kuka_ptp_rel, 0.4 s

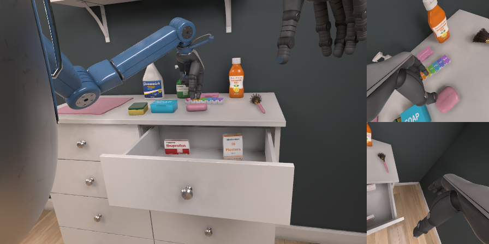R joints 99 25 -91 115 -119 89 -90, 674 36 410, 0 0 -100, 100 0 0, 136, tips 21 -15 175, 30 148 177, 6 149 178, -18 150 173, -40 147 146. L joints 31 47 -9 91 32 -99 45, 739 591 222, -17 -15 -97, -72 -65 22, 45, tips 21 -20 176, 21 -112 177, 9 -62 105, -14 -57 94, -30 -55 85. Torso joints 421. Camera 168 -298 454, 46 83 -32, 86 -51 -7

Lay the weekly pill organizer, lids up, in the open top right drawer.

R: PTP_REL {A1 0.02, A2 0.05, A3 0.02, A4 0.11, A5 0.00, A6 0.03, A7 0.06}
L: PTP_REL {A1 -0.73, A2 0.70, A3 -0.51, A4 2.33, A5 -4.61, A6 5.00, A7 0.99}
L: GRIP(31.8)
L: SET_thumb({thumb_x 0.5, thumb_y -6.6, thumb_z -13.4})
L: SET_index({index_x 2.2, index_y 8.6, index_z -15.6})
